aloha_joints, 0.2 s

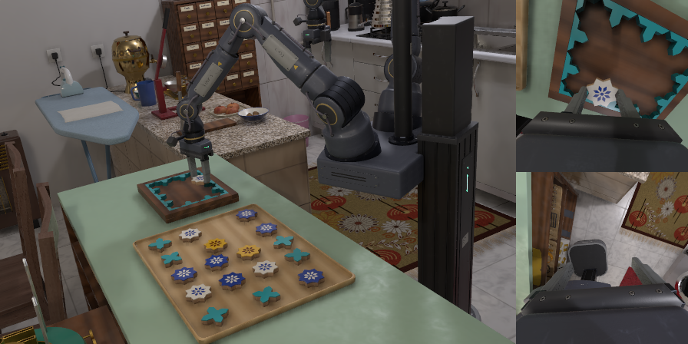R joints -4 9 11 102 -22 76 21, 397 -203 317, 0 0 -100, 0 -100 0, 110. L joints -6 47 -41 92 15 42 50, 479 373 73, -1 0 -100, 99 -12 -1, 56. Torso joints 531. Base. Camera -731 1443 694, 62 -69 -36, -77 -63 -11
[-0.110, 0.817, -0.724, 1.605, 0.267, 0.736, 0.868, 0.51, -0.071, 0.156, 0.186, 1.775, -0.379, 1.324, 0.372, 1.00, 0.531, 0.000, 0.000, 0.000]

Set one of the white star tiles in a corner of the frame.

[-0.148, 0.909, -0.721, 1.460, 0.295, 0.819, 0.990, 0.47, -0.071, 0.156, 0.186, 1.775, -0.379, 1.324, 0.371, 1.00, 0.531, 0.000, 0.000, 0.000]
